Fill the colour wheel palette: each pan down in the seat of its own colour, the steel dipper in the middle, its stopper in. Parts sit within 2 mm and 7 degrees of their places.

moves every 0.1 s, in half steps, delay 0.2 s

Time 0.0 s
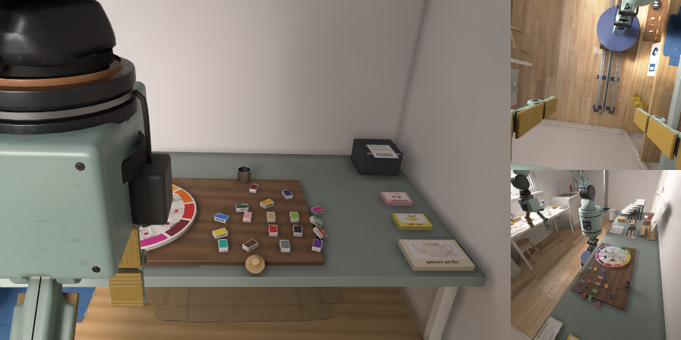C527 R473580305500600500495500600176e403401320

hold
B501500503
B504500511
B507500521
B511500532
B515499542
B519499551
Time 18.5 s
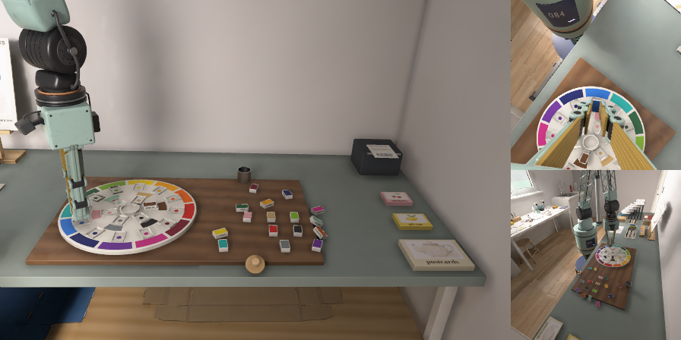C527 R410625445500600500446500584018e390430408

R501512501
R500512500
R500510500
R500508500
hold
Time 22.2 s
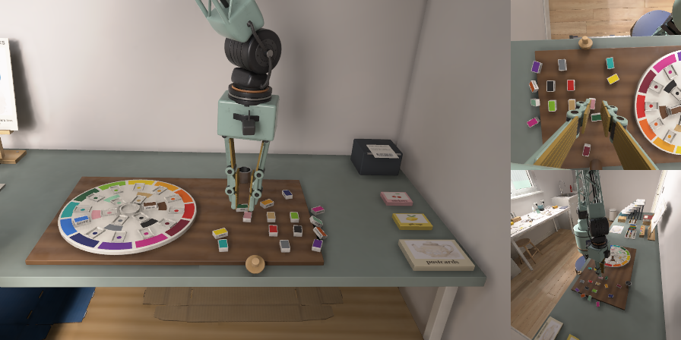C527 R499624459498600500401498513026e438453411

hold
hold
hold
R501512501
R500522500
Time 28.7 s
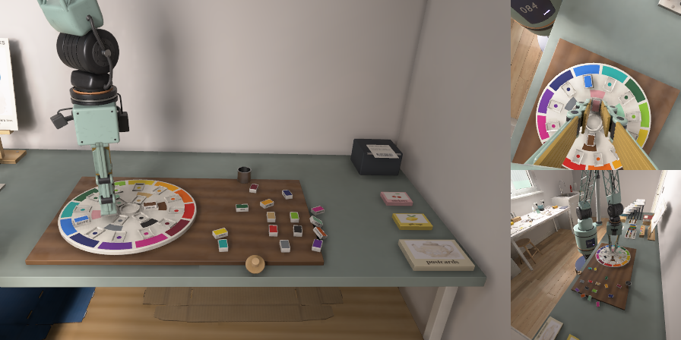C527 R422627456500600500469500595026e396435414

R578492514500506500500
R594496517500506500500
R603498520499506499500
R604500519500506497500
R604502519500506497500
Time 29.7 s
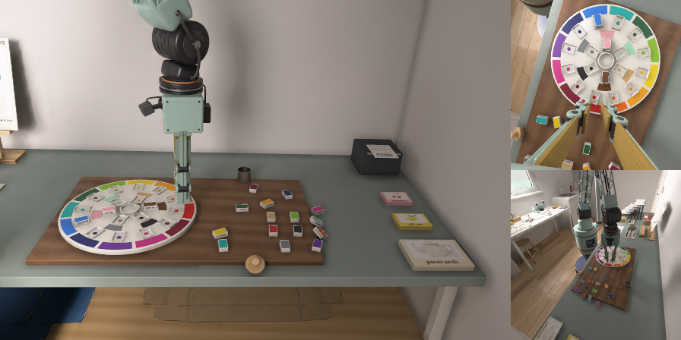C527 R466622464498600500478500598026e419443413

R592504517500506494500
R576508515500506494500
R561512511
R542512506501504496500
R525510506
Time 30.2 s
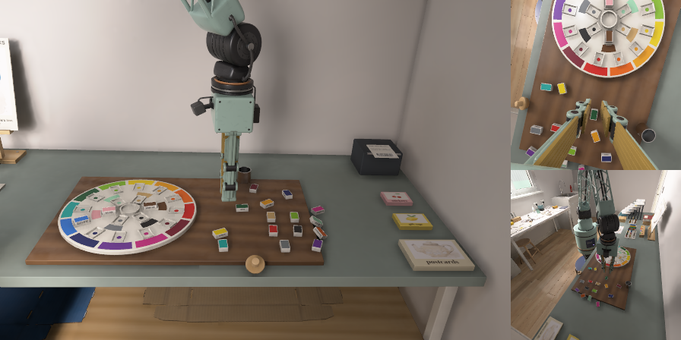C527 R491623469498600500484500599026e433452416

R514508503
R504506501
R500502500
hold
hold
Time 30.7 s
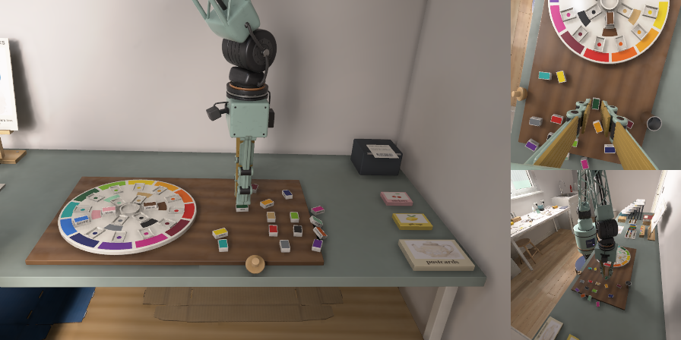C527 R498626470499600500486500599026e437455417

R500512500
R500522500
R500524500
R500518500
R500512500
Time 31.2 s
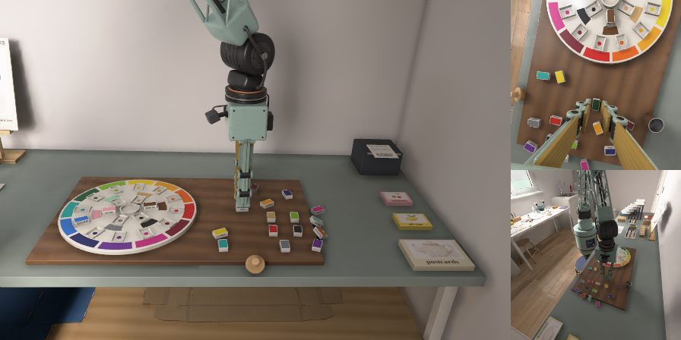C527 R498628470500600500486500599026e438456418

R500508500
hold
R500500500500500500488
R500500500
hold
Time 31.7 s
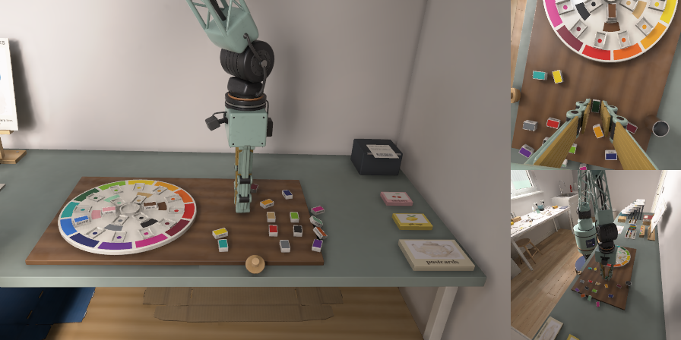C527 R498631470500600500486500599026e439458419

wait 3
R500500500500500500494
hold
hold
R500478500
R497458500500502500500
R479454501500510500500
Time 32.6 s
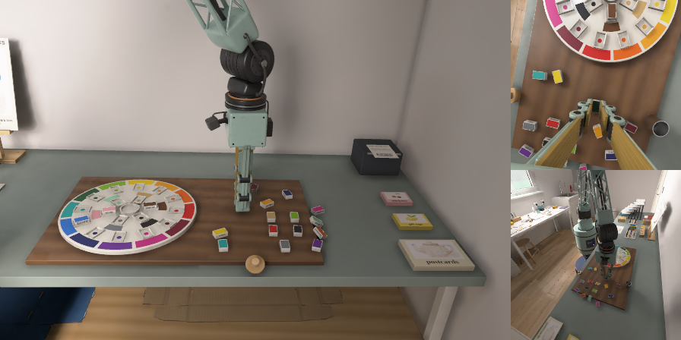C527 R498631470500600500486500599018e439458419

R459468504500516500500
R432480502499516501500
R411488503499516501500
R398494504499518501500
R394498502500518503500
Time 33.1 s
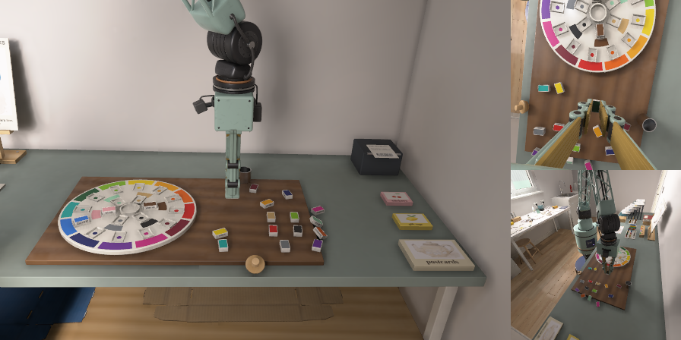C527 R492622470501600501494499600018e430450416

R392500501499516504500
R394500502499516504500
R395500504499518504500
R395500501501518504500
R394500502501518504500
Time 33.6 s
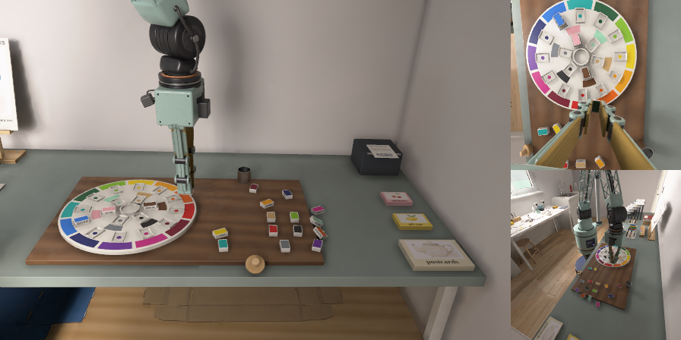C527 R461621471502600500512500599018e414442417

R394500502500516506500
R395500504500516506500
R397502502500518506500
R401502501500518506500
R412506501500516506500
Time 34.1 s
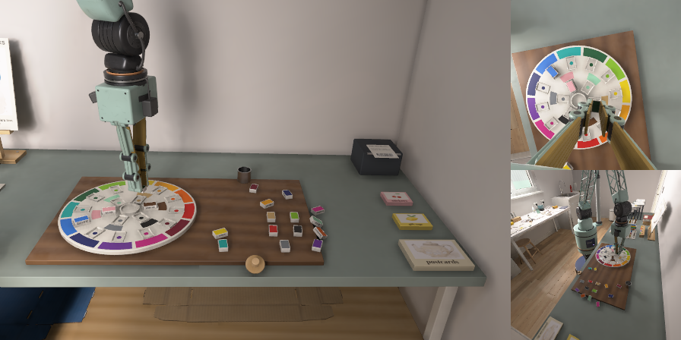C527 R433621471502600500528499596018e398437418

R431510503500516506500
R449514502500514503500
R466514502500510503500
R480510500500506503500
R492506500
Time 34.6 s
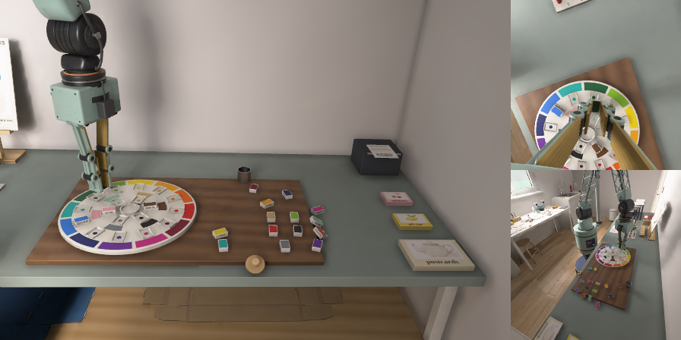C527 R411623472502600500543499590018e387435420

R497504500500502503500
hold
R501502501
hold
hold
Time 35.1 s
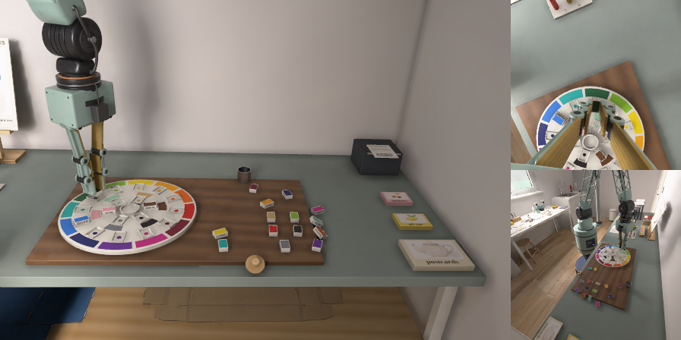C527 R409625472500600500546500589018e387436421

R497504500
R497508500
R499512499
R500512500
R500510500
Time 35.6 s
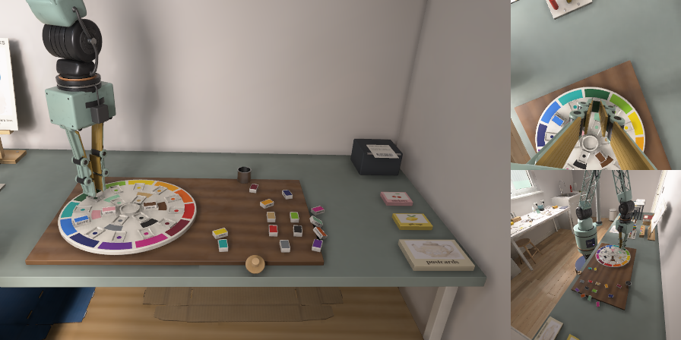C527 R408626472500600500546500589018e387436422

R500506500
R500504500
hold
hold
R500502500500500500510
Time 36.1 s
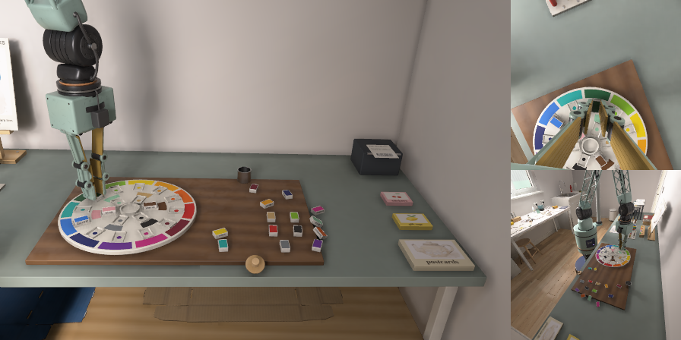C527 R408628472500600500546500589018e388438424

R500502500500500500508
hold
hold
R500492500
R500480500500498500500
R511474500500490500500
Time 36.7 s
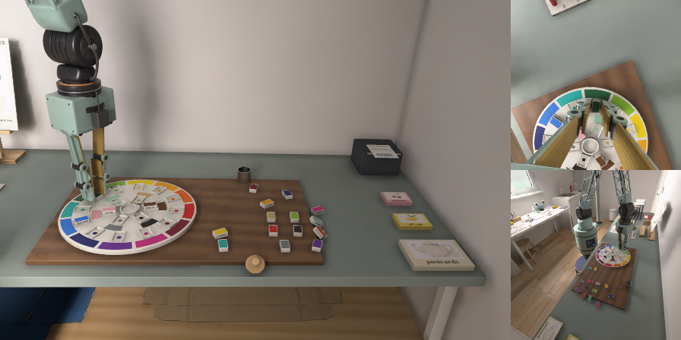C527 R408628472500600500546500589026e388438424

R531478501500480500500
R558486502500474500500
R583492503500472500500
R599496505500472500500
R607500505499472499500
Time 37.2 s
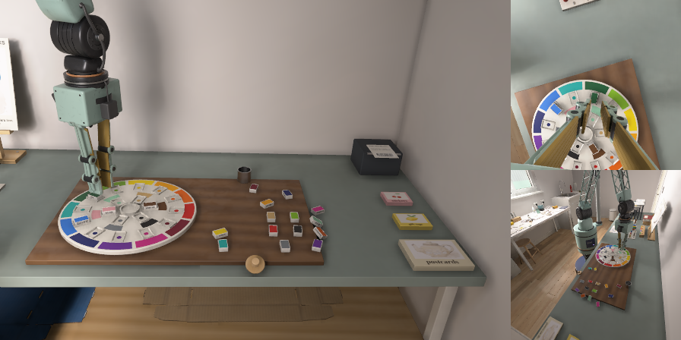C527 R415623472500600500534500594026e390436420

R610500505500472497500
R612500503500472497500
R612500503500472497500
R612500503500472494500
R610502502500472494500
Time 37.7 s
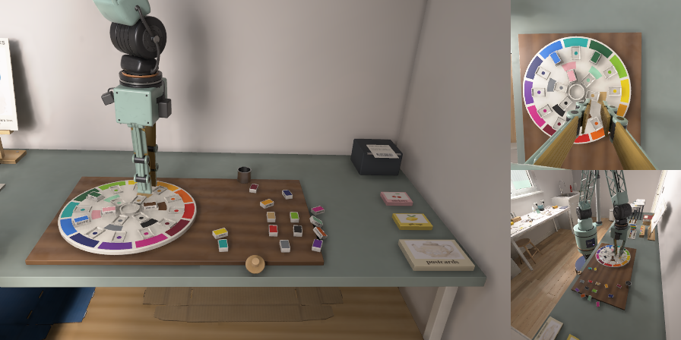C527 R443623473498600500507500600026e407440419

R612500503500472494500
R613502505500472494500
R610500505500472494500
R610500505501472496500
R610502505501472496500
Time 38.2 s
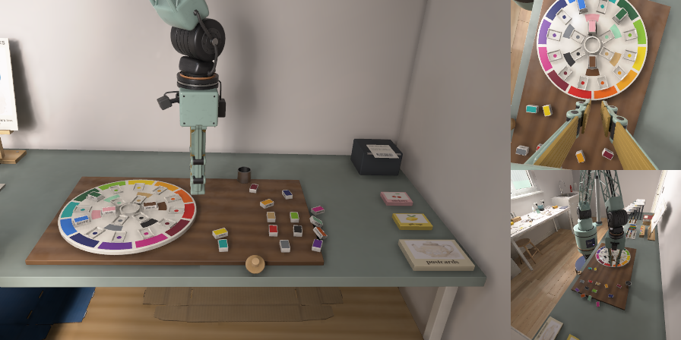C527 R470623474498600500483500599026e423448419

R606504503500472494500
R597504506500472494500
R582506504500474494500
R564512503501476496500
R544512502501480496500
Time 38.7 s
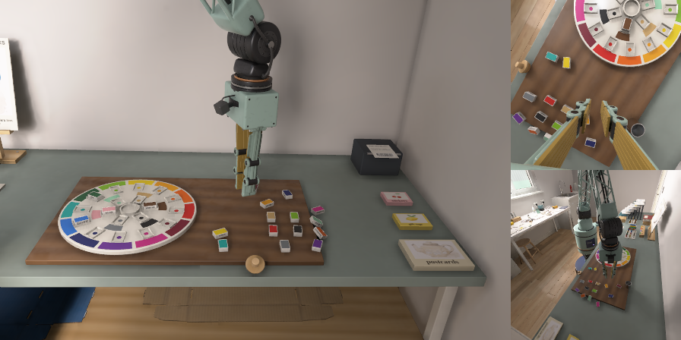C527 R502623475498600500455499589026e439457419

R527512502500486497500
R514508503499492496500
R507506502
hold
R500500500501500499500
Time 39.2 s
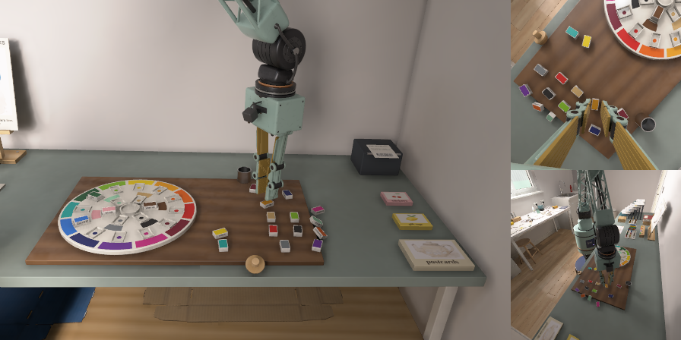C527 R513625476498600500441499581026e445463420

hold
hold
hold
R500512500
R501522499
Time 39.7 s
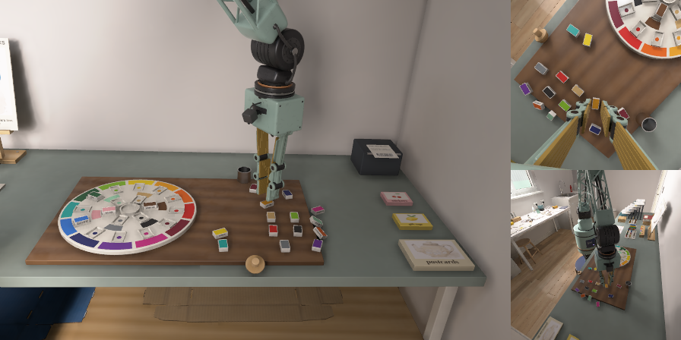C527 R513626476500600500440500580026e445463420

R501526499
R500520500
R500514500
R500508500
hold
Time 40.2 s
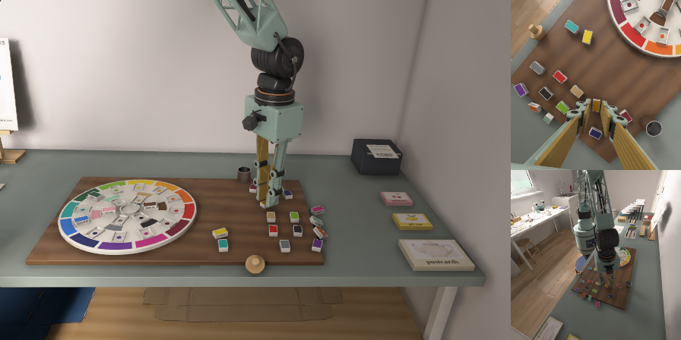C527 R513630476500600500440500580026e447465421

R500500500500500500488
hold
hold
hold
hold
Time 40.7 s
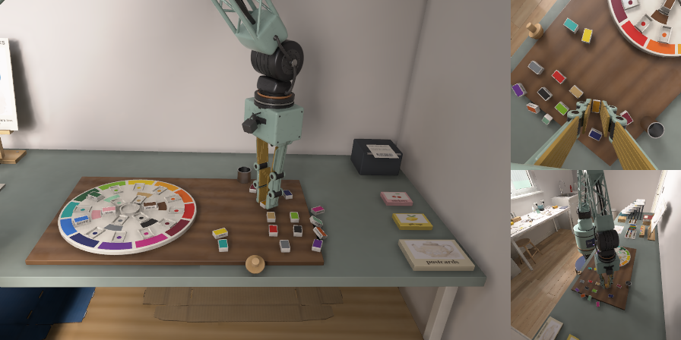C527 R513631476500600500440500580019e447465421

hold
R500500500500500500494
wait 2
R500484500
R496468501500498500500
R477466502500492500500
R457476505500486500500
R431484509500482500500
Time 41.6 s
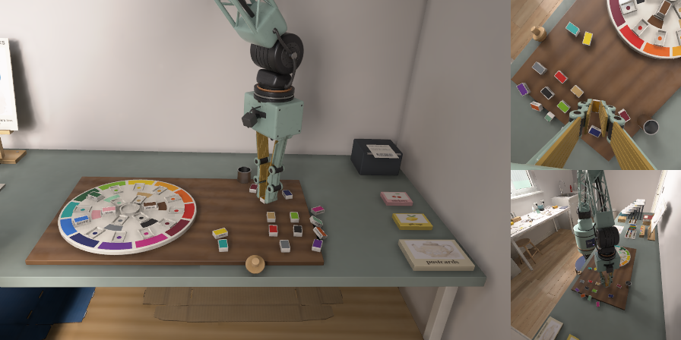C527 R513627476500600500439500580018e446464420

R408490511499482501500
R395498512499484501500
R389498512499484501500
R391498514500482503500
R391500514499482504500
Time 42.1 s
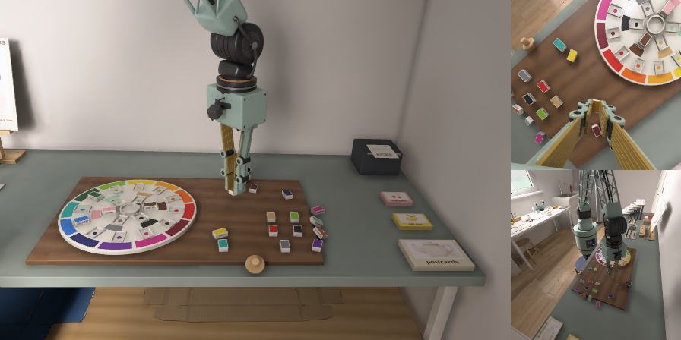C527 R490624478502600500428501569018e433455421

R391500511499484504500
R391500511500484506500
R399500511500484506500
R412502510499484504500
R431504509499484504500
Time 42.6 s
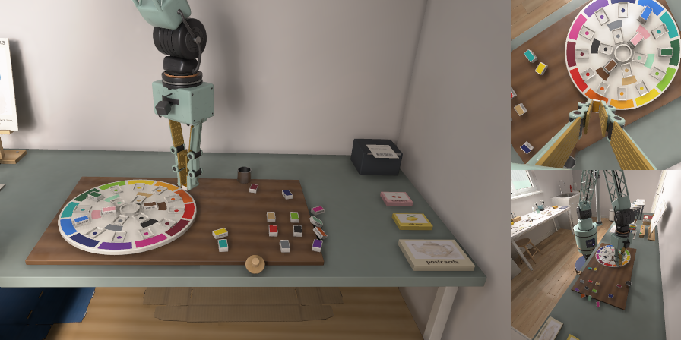C527 R461624482502600500418502557018e416447423

R446504508501486504500
R465504504501490504500
R480502502500494503500
R493502501
hold
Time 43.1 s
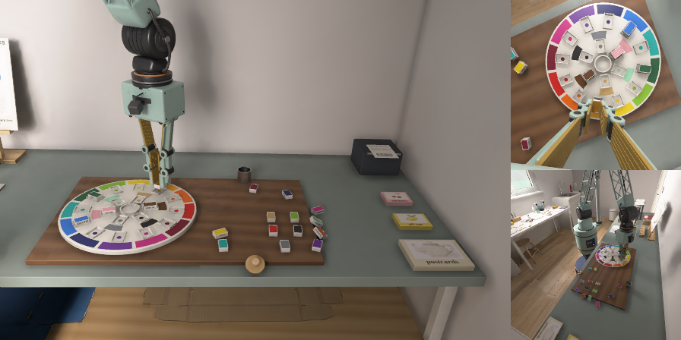C527 R445625483501600500411501546018e407444425

hold
R500500500
hold
hold
R500504500
R500510500
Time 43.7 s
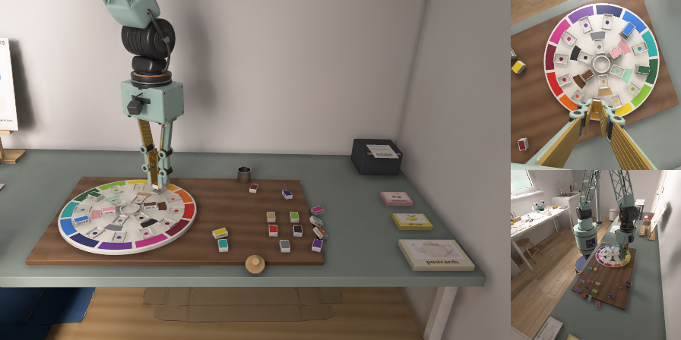C527 R445625483500600500411500546018e407444426

R501514501
R501512501
R500510500
R500508500
hold
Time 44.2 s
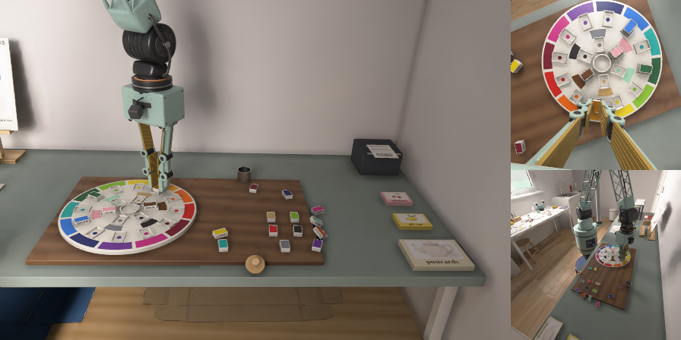C527 R445628484500600500411500546018e408446427

hold
R500500500
hold
hold
hold
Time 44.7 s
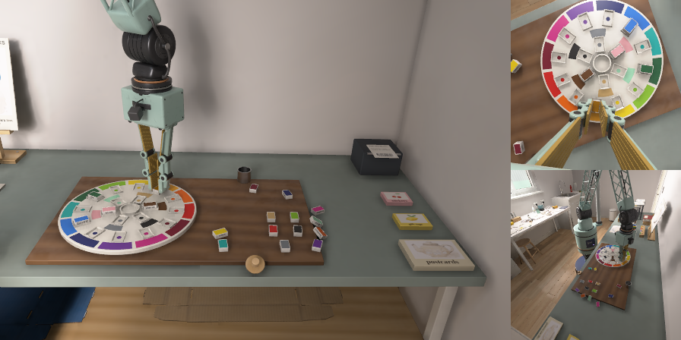C527 R445628483500600500411500546018e408446428

R500500500500500500510
R500500500500500500508
hold
hold
hold
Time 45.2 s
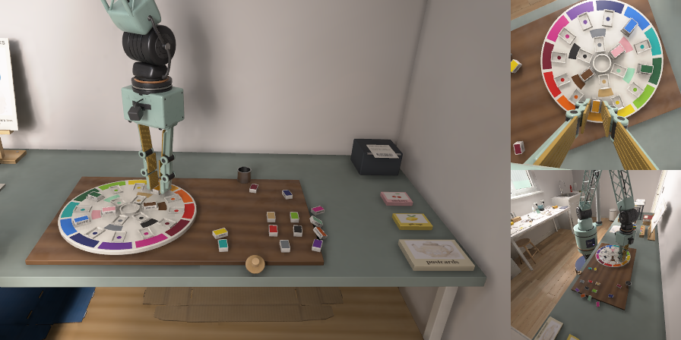C527 R445628483500600500411500546027e408446428

R500490500
R500478500500498500500
R516474496500492500500
R534480489500488500500
R558488480500484500500
R577492476500484500500
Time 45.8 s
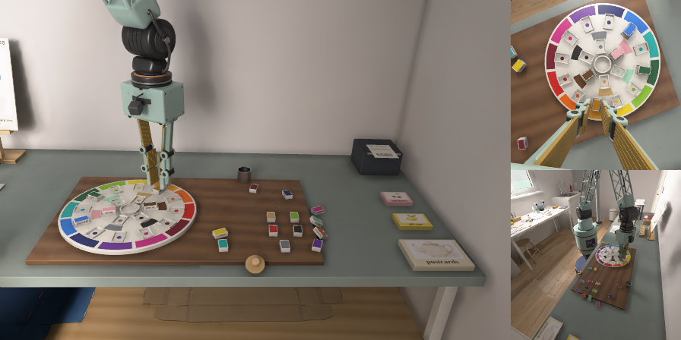C527 R445625483500600500410500544026e407444425

R590498472500484500500
R594500471500484500500
R597500468499484499500
R598500469500484497500
R597502471500484497500
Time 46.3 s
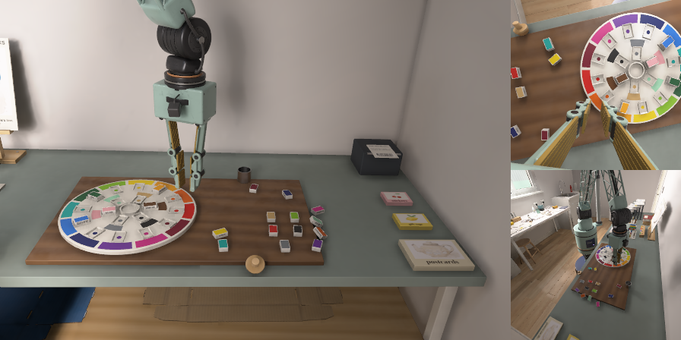C527 R464623477499600500405499531026e419446420

R597500468499484496500
R597500468499484496500
R595500469499484496500
R590504472499484496500
R581506475499484496500
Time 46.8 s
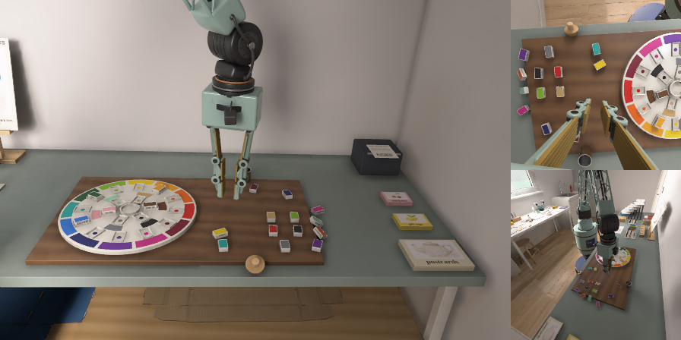C527 R490623469499600501401498515026e433451415

R565508479499486496500
R551512484500488497500
R534510489500490497500
R520512495499492496500
R509506497
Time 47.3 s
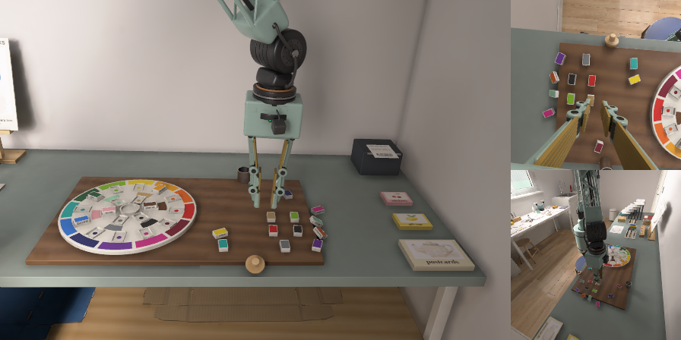C527 R512624462499600500400499501026e445458411

R504502499
R500500500
hold
R500500500
hold
